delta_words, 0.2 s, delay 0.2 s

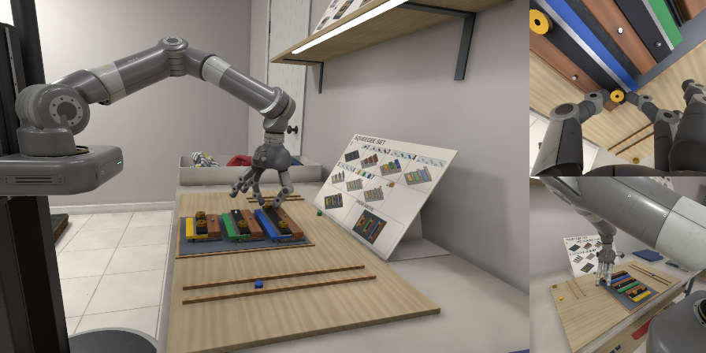R 22 268 822, -4 100 3, -86 -5 51, 27, tips 0 -26 176, 30 110 168, 0 24 178, -30 111 168. Base. Camera 341, 1 23 97, 100 -4 0

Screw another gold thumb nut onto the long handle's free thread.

R right 0 ccw 53 open 3t500498499i500512491m500501500r500512490 B500500500
